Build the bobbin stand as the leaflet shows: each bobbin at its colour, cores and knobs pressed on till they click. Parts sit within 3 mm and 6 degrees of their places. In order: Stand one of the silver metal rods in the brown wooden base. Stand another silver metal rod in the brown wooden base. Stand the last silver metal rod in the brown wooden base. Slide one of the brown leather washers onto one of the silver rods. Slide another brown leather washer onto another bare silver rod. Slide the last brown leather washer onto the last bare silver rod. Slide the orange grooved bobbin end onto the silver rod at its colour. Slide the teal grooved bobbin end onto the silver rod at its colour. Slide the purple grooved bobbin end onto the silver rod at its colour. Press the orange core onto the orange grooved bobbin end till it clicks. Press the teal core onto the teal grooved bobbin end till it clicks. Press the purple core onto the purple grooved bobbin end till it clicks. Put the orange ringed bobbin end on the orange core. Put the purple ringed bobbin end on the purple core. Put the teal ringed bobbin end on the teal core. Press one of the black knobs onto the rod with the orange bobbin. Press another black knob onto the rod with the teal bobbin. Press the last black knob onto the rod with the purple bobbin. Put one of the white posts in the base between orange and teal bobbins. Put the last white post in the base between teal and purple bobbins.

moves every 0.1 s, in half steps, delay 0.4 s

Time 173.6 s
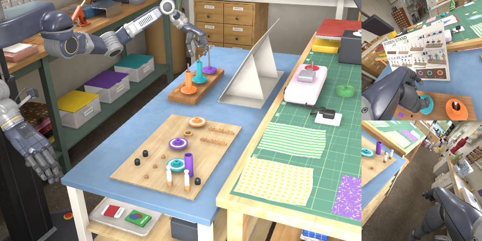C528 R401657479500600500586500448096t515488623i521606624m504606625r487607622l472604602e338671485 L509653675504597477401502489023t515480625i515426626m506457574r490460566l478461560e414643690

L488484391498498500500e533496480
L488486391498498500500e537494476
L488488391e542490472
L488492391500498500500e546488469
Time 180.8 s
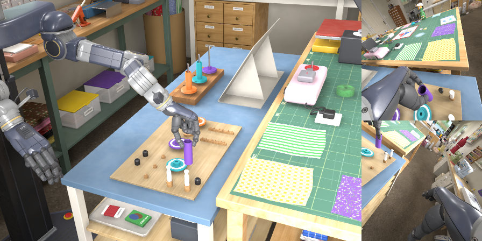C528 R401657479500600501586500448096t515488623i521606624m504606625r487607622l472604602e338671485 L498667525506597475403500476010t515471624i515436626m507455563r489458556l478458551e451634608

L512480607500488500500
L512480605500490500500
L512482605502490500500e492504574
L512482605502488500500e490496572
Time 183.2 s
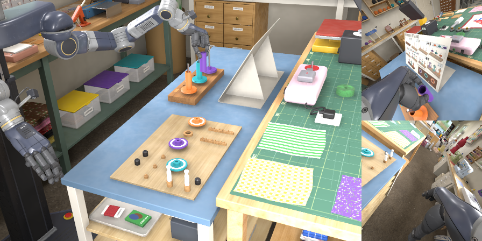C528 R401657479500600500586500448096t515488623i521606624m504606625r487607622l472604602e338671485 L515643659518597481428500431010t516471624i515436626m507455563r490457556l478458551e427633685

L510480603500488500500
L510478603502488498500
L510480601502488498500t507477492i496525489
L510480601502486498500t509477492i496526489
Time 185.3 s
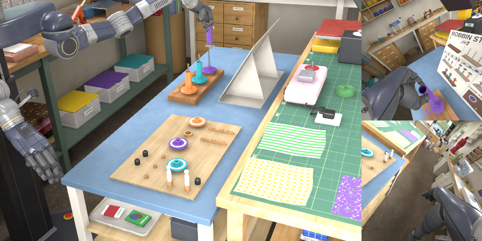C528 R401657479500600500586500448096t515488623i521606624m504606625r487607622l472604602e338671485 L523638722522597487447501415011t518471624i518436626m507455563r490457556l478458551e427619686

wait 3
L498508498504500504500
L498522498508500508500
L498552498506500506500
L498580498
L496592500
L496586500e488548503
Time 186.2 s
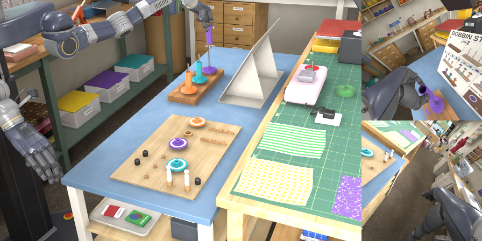C528 R401657479500600500586500448096t515488623i521606624m504606625r487607622l472604602e338671485 L523640722519598490447501415011t518471624i518436626m507455563r490457556l478458551e428620686

L496566498e490534501
L496544498e494522500
L496522500
Lt502476492i502525490
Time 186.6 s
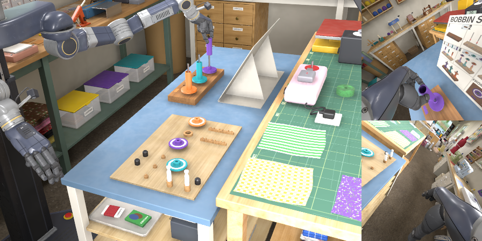C528 R401657479500600500586500448096t515488623i521606624m504606625r487607622l472604602e338671485 L523659722518598491447502415011t518471624i518436626m507455563r490457556l478458551e425631686

hold
hold
Li497526489
hold
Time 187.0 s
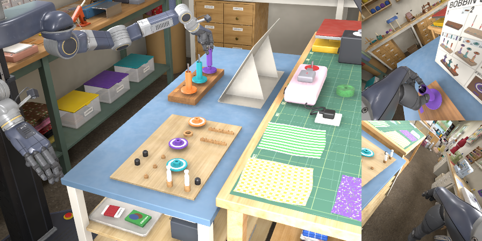C528 R401657479500600500586500448096t515488623i521606624m504606625r487607622l472604602e338671485 L523666722518598491447502415011t518471624i518436626m507455563r490457556l478458551e424634687

Lt507476492i495526488
Lt509476492i494526488
Lt510476492
Lt510475491i498525489
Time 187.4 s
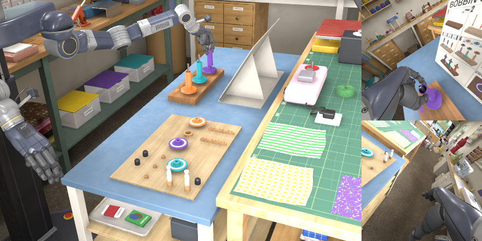C528 R401657479500600500586500448096t515488623i521606624m504606625r487607622l472604602e338671485 L523665722518598491447502415009t515471624i526437626m507455563r490457556l478458551e424634687

Lt504475491i503522491
L498500500500500506500t499474491i504521492
L498502502497500510500t496475492i504522492
L498504502497500510500
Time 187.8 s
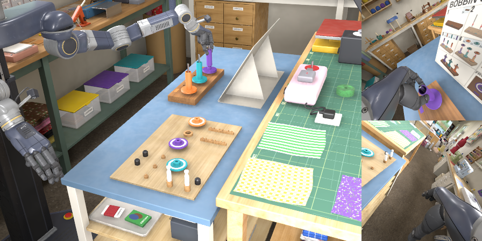C528 R401657479500600500586500448096t515488623i521606624m504606625r487607622l472604602e338671485 L523665722518598491447502415011t522472625i515438625m507455563r490457556l478458551e424634687

L498506500498500508500t496476492i504523491
L498508500
L496514500t496476491
L496520500
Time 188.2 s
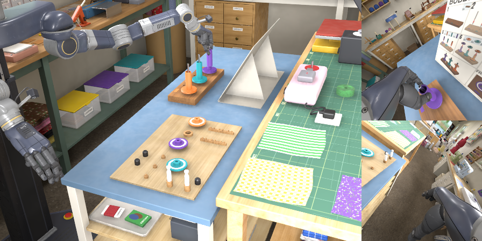C528 R401657479500600500586500448096t515488623i521606624m504606625r487607622l472604602e338671485 L523666722513599489447498415010t523471624i515437626m507455563r490457556l478458551e427632685

L496526502
L496530502t495476492
L496534502
L498536504
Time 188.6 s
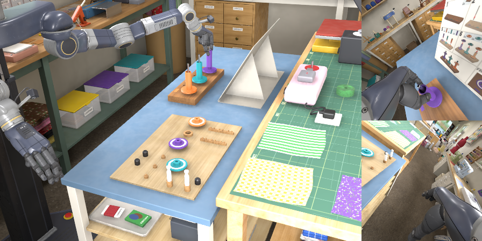C528 R400657479500600500586500448096t515488623i521606624m504606625r487607622l472604602e338671486 L523667722512599489447497415010t522471624i515437625m507455563r490457556l478458551e428631684

L498534504
L500514502t498475491i504523491
L496496500
L494490500t502475491
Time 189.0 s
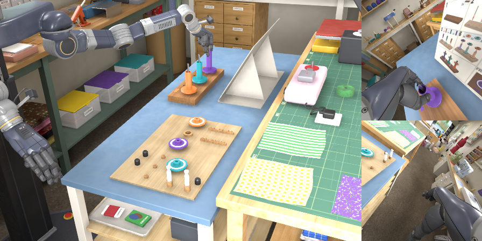C528 R400658479500600501586500448096t515488623i521606624m504606625r487607622l472604602e338671486 L523669722512599489447497415011t520472625i515438625m507455563r490457556l478458551e428633684

L496486500
L496486500
hold
Lt503475491
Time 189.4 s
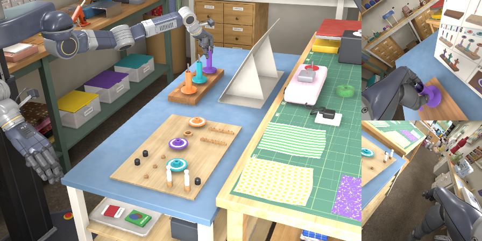C528 R401657479500600500586500448096t515488623i521606624m504606625r487607622l472604602e338671485 L523670722511599489447496415009t517471624i515438625m507455563r490457556l478458551e428633684

hold
hold
L498492500
L498486500
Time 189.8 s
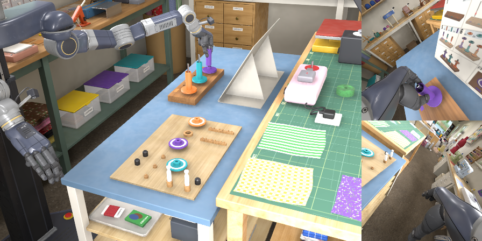C528 R401657479500600500586500448096t515488623i521606624m504606625r487607622l472604602e338671485 L523669722511599489447496415010t518471624i515438625m507455563r490457556l478458551e428632684

L498482498
L496484498
L496488500
hold
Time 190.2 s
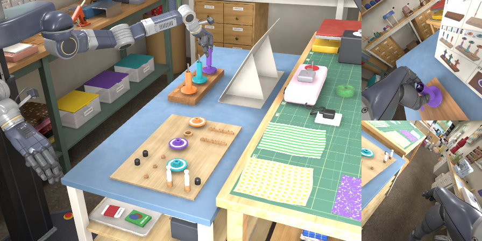C528 R401657479500600500586500448096t515488623i521606624m504606625r487607622l472604602e338671485 L523668722511599489447496415010t520472624i515437625m507455563r490457556l478458551e428631684

hold
hold
hold
Lt502475491i504523491
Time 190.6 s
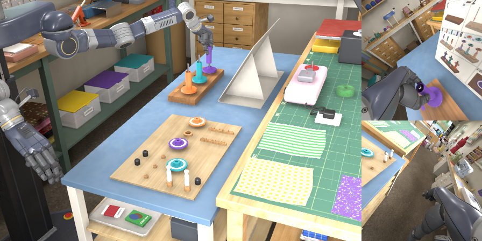C528 R401657479500600500586500448096t515488623i521606624m504606625r487607622l472604602e338671485 L523665722511599489447496415010t520472624i515437625m507455563r490457556l478458551e428630684

hold
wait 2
L498502498502500500500
L498504498
L498506498504500498500
